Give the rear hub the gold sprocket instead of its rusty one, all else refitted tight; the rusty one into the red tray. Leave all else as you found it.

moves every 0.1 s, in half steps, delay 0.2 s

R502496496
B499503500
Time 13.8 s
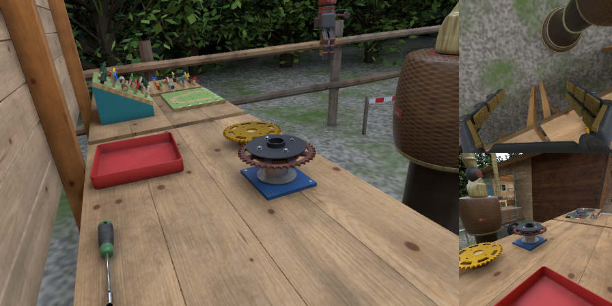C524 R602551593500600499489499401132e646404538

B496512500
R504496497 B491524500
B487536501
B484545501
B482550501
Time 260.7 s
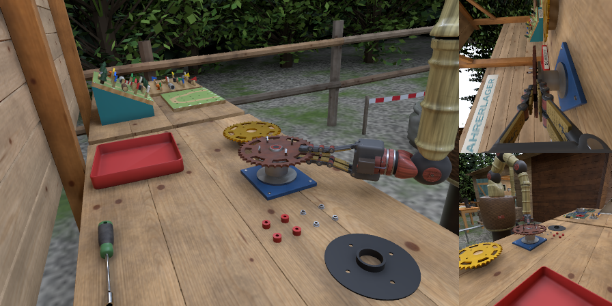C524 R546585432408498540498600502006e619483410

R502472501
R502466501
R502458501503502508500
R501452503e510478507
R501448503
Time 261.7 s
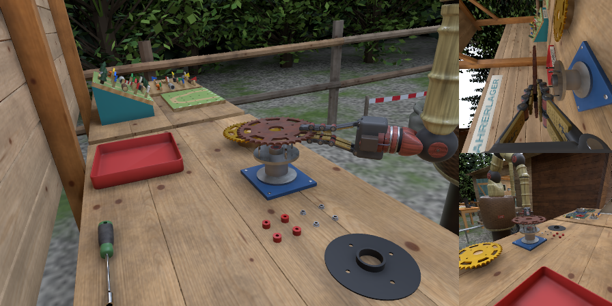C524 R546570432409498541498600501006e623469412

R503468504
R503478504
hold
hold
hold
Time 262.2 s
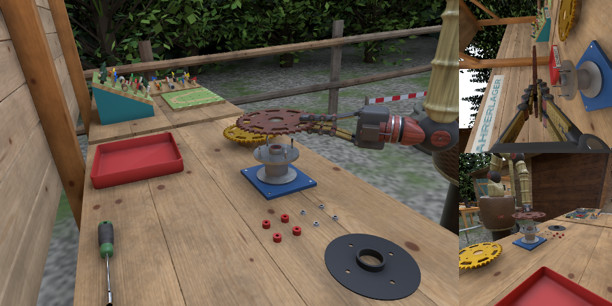C524 R546565432409498541498600501006e624463413

B501499500
B504496500
R503492504503500508500 B508492500
R500492504 B513487500
B517483500
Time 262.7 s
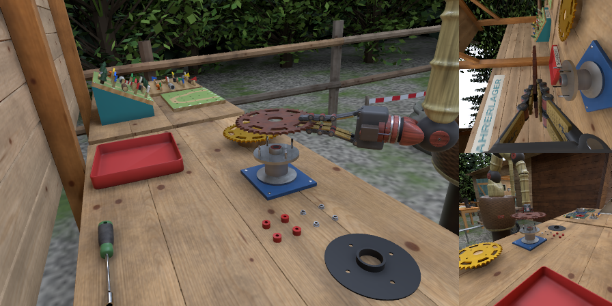C524 R545565433409497541497600502006e623463414

B521478500
B525474500
B529470499
B533467499
B536463499
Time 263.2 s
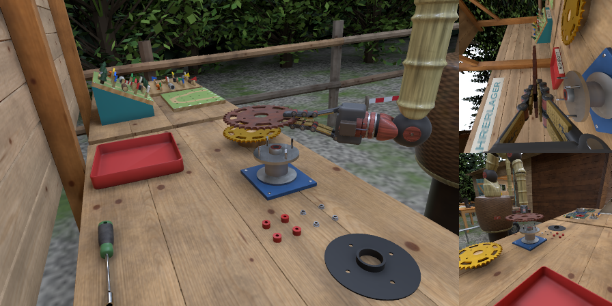C524 R535565446409496541497600502006e613464427

B538461500
B540458500
R504492502 B542457500
B544455499
B545454499
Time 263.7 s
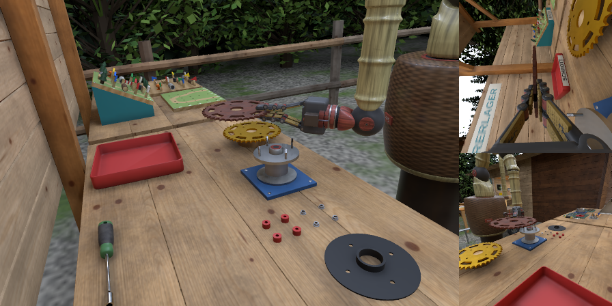C524 R517565467409496541497600502006e596464448

B545454499
B545454500
B545455500
B544455500
B542457499
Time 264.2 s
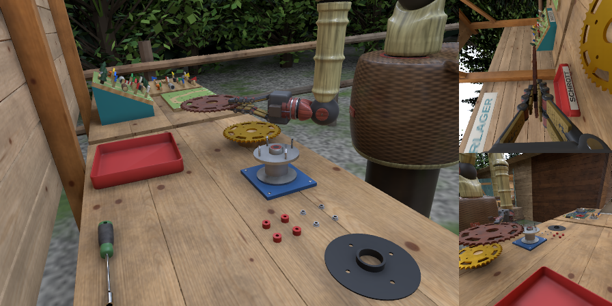C524 R499565490409497541497600502006e580464468

B540459499
B538461500
B535464500
B532467500
B529471499
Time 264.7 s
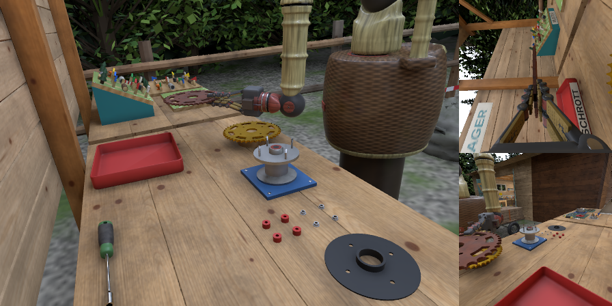C524 R479565515409497541497600502006e558464495

B525474500
B521478500
B516482500
B512487500
B508492500
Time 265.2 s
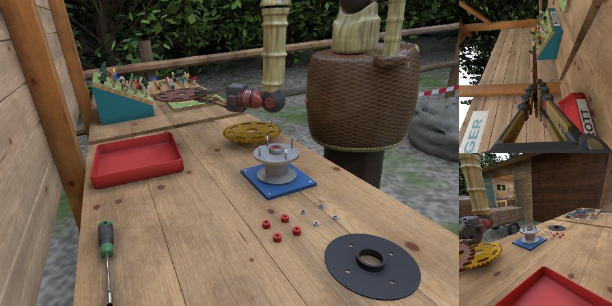C524 R469565528409496541497600502006e549464507

hold
hold
hold
hold
hold
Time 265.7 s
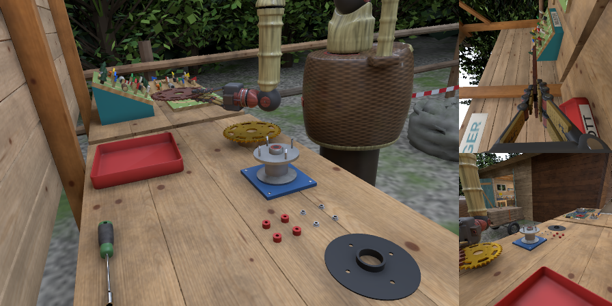C524 R467565530409496541497600502006e545464511

hold
hold
hold
hold
R497494492502500505500
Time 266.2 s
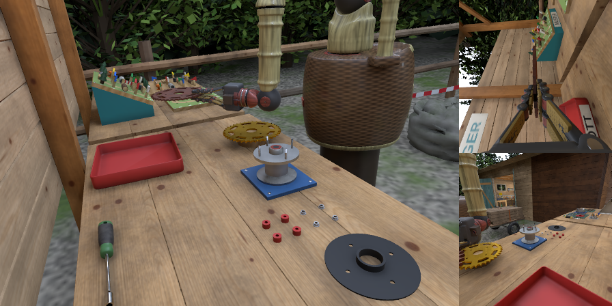C524 R467565531409497541497600502006e545464511

R491494482501500503500
R483492470499500502500
R481490462499500502500
R476490453500500500500
R472492447500500500500
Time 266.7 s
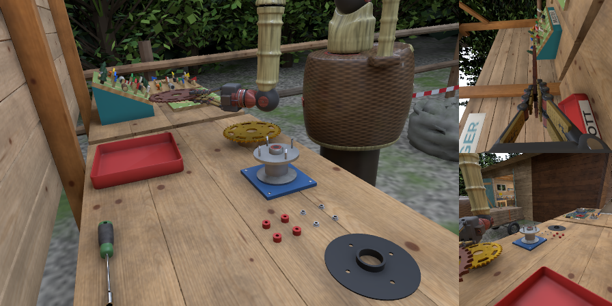C524 R464565525409499542499600500006e546463508

R468492442500500500500
R465492439500500500500
R464490436498500499500
R467492435498500499500
R465490434498500499500
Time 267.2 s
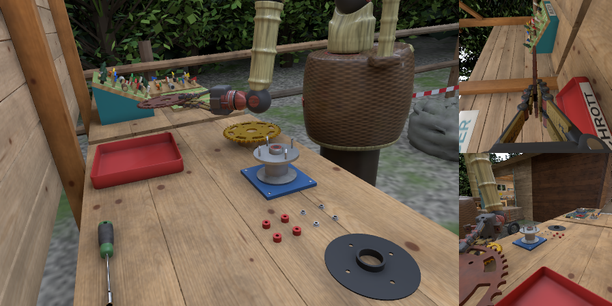C524 R455565511410505543505600498006e546462501

R466492437500500500500
R464490436498500499500
R466492437499500497500
R466488437498500499500
R469490441498500499500
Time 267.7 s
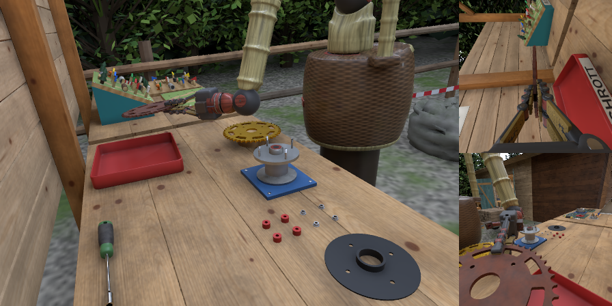C524 R447566496411511545510599495006e545463495

R472492447500500500500
R475490450500500500500
R478490458
R481490462499498502500
R483490470
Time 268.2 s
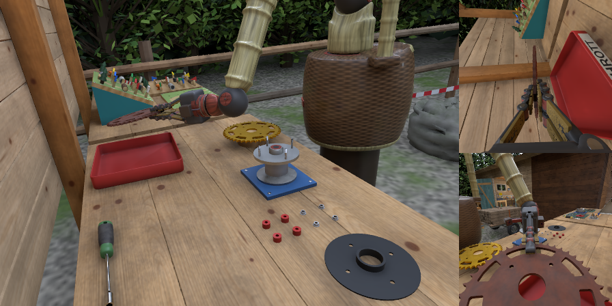C524 R438566480413518546516598492006e544465488

R486490473501500503500
R490490480
R493492483501500503500
R498490490
hold
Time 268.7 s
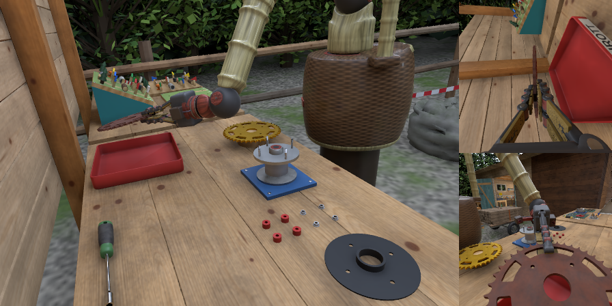C524 R434566474413520546518598491006e543467486

hold
hold
hold
R502492501
hold
R501490503
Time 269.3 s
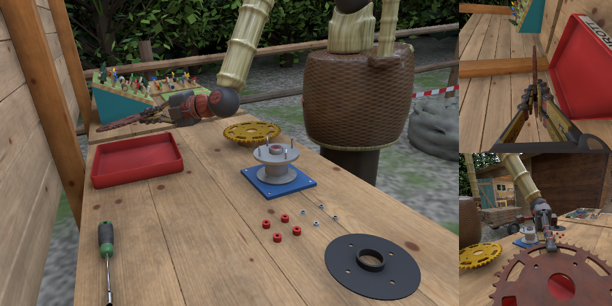C524 R434566473413521545519598491006e543467486

R501488503
hold
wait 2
R500500504501500503500
R495508506497500496500
R489518510495500491500
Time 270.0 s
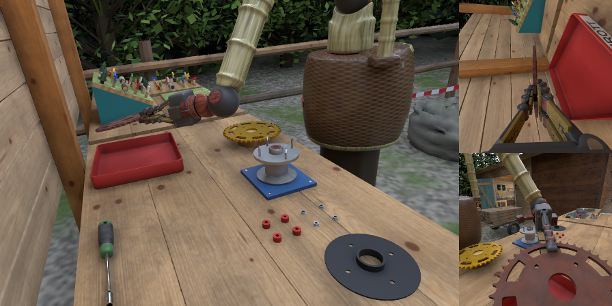C524 R434566473413522545519598490006e543467486

R485520513494500490500
R484526515494500490500e484514510
R487526514494500488500e483514512
R486526511494500488500e481516511
R486524511494502488500e480516510
